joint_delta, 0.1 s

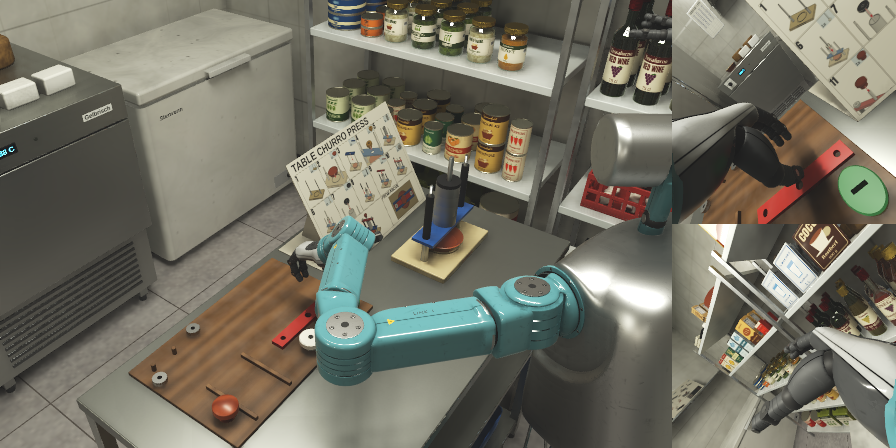R joints 93 42 -7 127 35 -106 120, 499 -316 547, 86 50 3, 50 -86 -2, 96, tips 15 -12 123, 21 106 124, 4 106 125. L joints 94 84 -84 117 50 -69 68, 522 447 88, 8 2 -100, -89 -45 -8, 43, tips 15 -18 124, 24 -75 125, 6 -76 125. Torso joints 210. Base. Camera -437 817 991, 74 -33 -59, -41 -91 0

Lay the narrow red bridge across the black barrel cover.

L477529489496516510495501t500500500
